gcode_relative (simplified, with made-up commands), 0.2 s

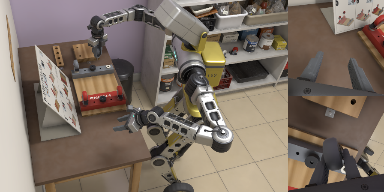R 500 -266 932, 1 0 -100, -70 -72 0, 26. L 403 305 969, 73 -30 -61, -37 -93 0, 50. Base. Camera 475 1341 2169, -12 -71 -70, -99 9 8

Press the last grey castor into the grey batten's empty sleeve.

T1 G91 G1 X-13.9 Y11.6 Z1.3 A0.2 B0.3 C-7.7 S0.0
